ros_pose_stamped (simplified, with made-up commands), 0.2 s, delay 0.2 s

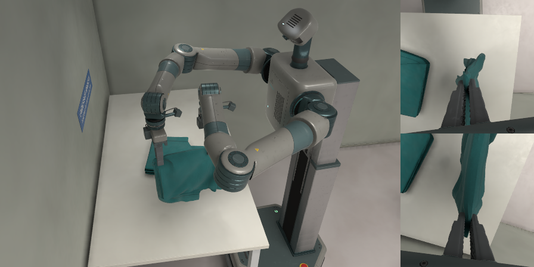R 641 136 1127, 0 0 -100, -10 99 0, 10. L 442 116 1128, -1 0 -100, -10 99 0, 8. Base. Camera 693 1141 2007, -16 -78 -60, -98 21 -1
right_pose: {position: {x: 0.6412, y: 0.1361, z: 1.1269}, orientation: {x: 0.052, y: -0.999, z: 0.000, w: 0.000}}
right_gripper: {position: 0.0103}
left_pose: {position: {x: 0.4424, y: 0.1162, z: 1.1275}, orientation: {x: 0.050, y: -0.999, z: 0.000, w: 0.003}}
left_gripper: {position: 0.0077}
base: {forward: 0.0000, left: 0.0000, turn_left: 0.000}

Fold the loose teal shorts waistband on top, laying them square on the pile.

right_pose: {position: {x: 0.6430, y: 0.0938, z: 1.1282}, orientation: {x: 0.025, y: -1.000, z: 0.018, w: 0.000}}
right_gripper: {position: 0.0059}
left_pose: {position: {x: 0.4448, y: 0.0846, z: 1.1290}, orientation: {x: 0.027, y: -0.999, z: 0.017, w: 0.003}}
left_gripper: {position: 0.0044}
